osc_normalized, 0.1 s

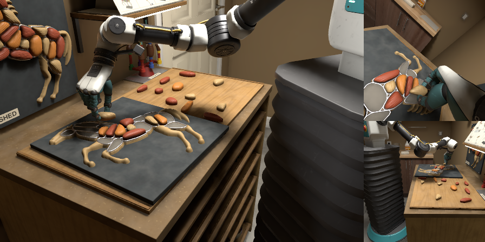R 468 -435 85, 0 0 -100, 73 68 0, 14, tips 15 26 124, 16 64 126, 7 45 63, -10 43 56, -22 42 51. Base. Camera 541 361 471, -33 -82 -47, -93 38 -1

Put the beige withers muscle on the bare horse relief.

[0.007, -0.009, -0.009, -0.012, 0.000, 0.019, 1.00, 0.000, 0.000, 0.000, 0.000, 0.000, 0.000, 0.000, 0.000, 0.000, 0.000, 0.000, 0.000, 0.000, 0.000, 0.000, 0.000, 0.000, 0.000]
